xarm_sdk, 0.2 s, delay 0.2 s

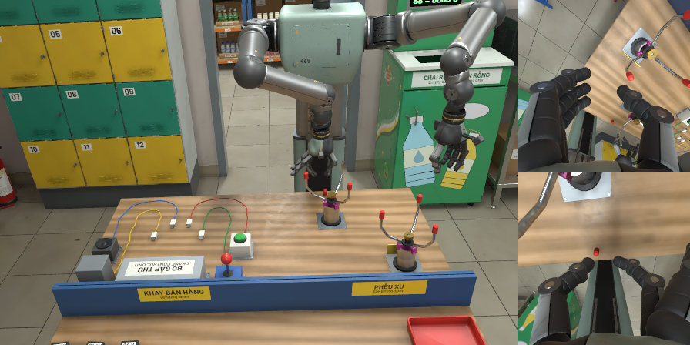R 298 5 126, 2 1 -100, 7 -100 -1, 25, tips 0 -22 145, 23 102 129, 0 21 146, -23 101 130. L 544 364 299, -1 -1 -100, 62 -78 0, 37, tips 0 28 145, 23 -26 147, 0 -26 146, -23 -26 146. Base. Camera 1760 -17 996, -85 -12 -51, -11 99 -5
right.set_servo_cartesian([297.7, 5.1, 125.7, -179.7, -1.1, 4.2])
right.set_gripper_position(172)
right.move_thumb(0.0, -22.4, 144.7)
right.move_index(23.0, 102.3, 129.2)
right.move_middle(0.0, 20.8, 146.5)
right.move_ring(-23.0, 101.3, 130.4)
left.set_servo_cartesian([543.7, 363.7, 299.5, 179.9, 0.7, 38.4])
left.set_gripper_position(246)
left.move_thumb(0.0, 28.0, 144.8)
left.move_index(23.0, -25.9, 146.7)
left.move_middle(0.0, -26.2, 146.4)
left.move_ring(-23.0, -25.7, 146.2)
base.move(0.0, 0.0, 0.0)

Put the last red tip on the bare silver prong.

right.set_servo_cartesian([264.3, 21.8, 63.0, -179.7, 0.1, 5.9])
right.set_gripper_position(173)
right.move_thumb(0.0, -22.5, 144.6)
right.move_index(23.0, 102.4, 129.1)
right.move_middle(0.0, 20.7, 146.3)
right.move_ring(-23.0, 102.8, 129.0)
left.set_servo_cartesian([543.8, 363.8, 299.2, 179.9, 0.7, 38.4])
left.set_gripper_position(245)
left.move_thumb(0.0, 27.6, 144.7)
left.move_index(23.0, -26.2, 146.9)
left.move_middle(0.0, -26.5, 146.5)
left.move_ring(-23.0, -25.8, 146.1)
base.move(0.0, 0.1, 0.0)
